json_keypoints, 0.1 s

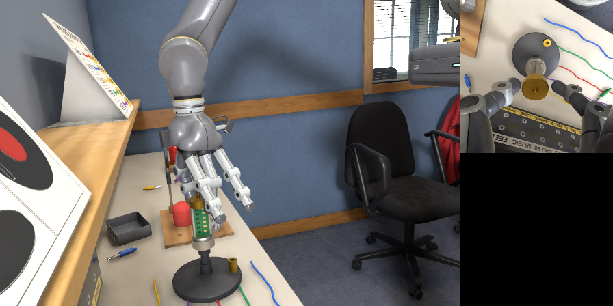R 642 24 191, 0 0 -100, -55 83 0, 48, tips 0 -37 175, 30 125 157, 0 34 178, -30 121 160. Base. Camera 587 651 430, -2 -97 -23, -100 4 -8
{"arm": {"points": [642.1, 23.5, 311.3, 660.5, -4.7, 191.2, 623.1, 51.8, 191.3], "thumb": [0.0, -36.6, 175.5], "index": [30.3, 124.8, 156.8], "middle": [0.0, 34.5, 177.7], "ring": [-30.3, 121.2, 160.1]}, "base": [0.0, 0.0, 0.000]}

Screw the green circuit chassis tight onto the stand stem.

{"arm": {"points": [642.0, 23.4, 311.4, 658.2, -1.6, 191.4, 625.3, 48.6, 191.5], "thumb": [0.0, -34.7, 175.5], "middle": [0.0, 31.5, 177.7], "ring": [-30.3, 125.2, 157.2]}}
